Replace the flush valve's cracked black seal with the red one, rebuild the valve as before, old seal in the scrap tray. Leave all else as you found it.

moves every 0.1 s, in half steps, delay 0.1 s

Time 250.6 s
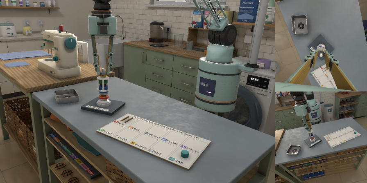C519 R461568522500600500596500527032e545427584

hold
hold
hold
hold
hold
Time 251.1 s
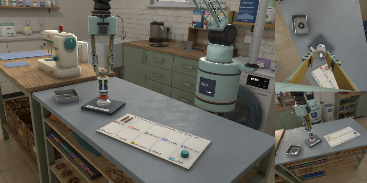C519 R461568522500600500596500528044e545427584

hold
hold
R500476500
R504454495500498500497
R521438474500486500500
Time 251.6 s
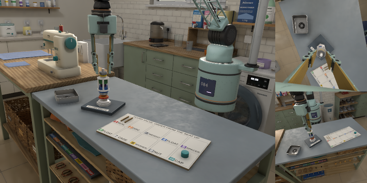C519 R461565522500600500596500528044e545427585

R541446449500472500500
R560470427500460500500
R570494418502452499500
R572518412502450499500
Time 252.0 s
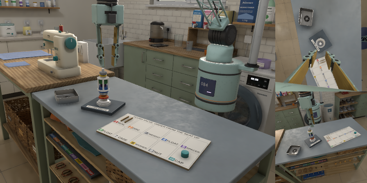C519 R470556512500600500588500548041e552423582

R571528411500450500500
R571532415499450498500
R571534415499450498500
R570534413499450498500
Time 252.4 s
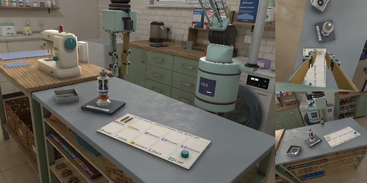C519 R485561493500600501564499577041e558426571

R570532413497450499500
R570534413497450499500
R569534416497452499500
R571534415496452498500
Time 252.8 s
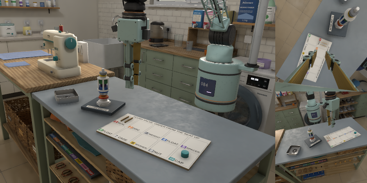C519 R499568475499600501533499594041e564431559

R569534416496450498500
R569532416497450499500
R571534415497450499500
R570534413497450499500
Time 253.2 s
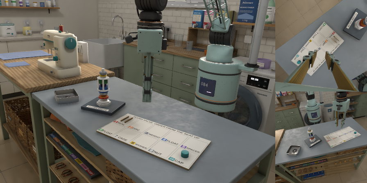C519 R514575458500600501498499600041e570438548

R571534415497450499500
R568534415497452499500
R568534415497452499500
R568534415497450499500
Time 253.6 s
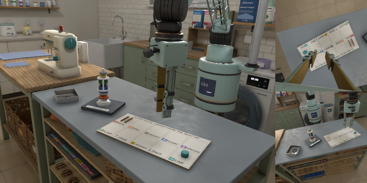C519 R528582440500600501463499593041e577447536

R569540416497450499500
R562554426497456499500
R549568439496464498500
R528570462496478498500
